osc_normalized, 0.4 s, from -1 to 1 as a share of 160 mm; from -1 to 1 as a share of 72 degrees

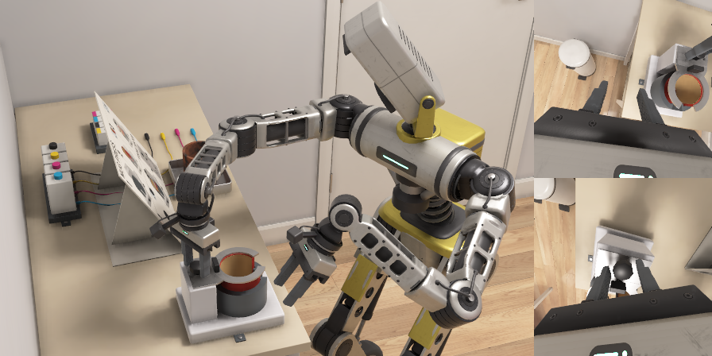R 583 -155 157, -1 0 -100, 3 -100 0, 44. L 532 71 206, 52 -25 -82, -44 -90 0, 52. Base. Camera 1419 961 1355, -56 -60 -57, -73 68 1

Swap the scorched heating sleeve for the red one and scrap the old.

[0.000, 0.000, 0.000, 0.003, -0.003, 0.638, 0.19, 0.000, 0.000, 0.000, 0.000, 0.000, 0.000, 0.05, 0.000, 0.000, 0.000]
